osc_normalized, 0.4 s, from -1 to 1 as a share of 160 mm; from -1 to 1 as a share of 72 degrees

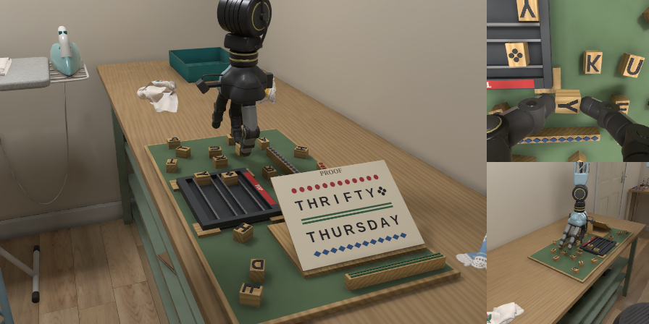R 453 361 84, -1 4 -100, -31 95 4, 26, tips 0 -26 176, 30 111 167, 0 23 178, -30 112 167. Camera 452 -630 484, 0 91 -41, 100 0 1

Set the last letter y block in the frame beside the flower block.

[-0.038, -0.255, 0.030, -0.004, 0.005, -0.483, 0.85, 0.000, 0.000, 0.000, 0.000, -0.030, 0.020, 0.000, 0.000, 0.000, 0.000, -0.029, 0.016]
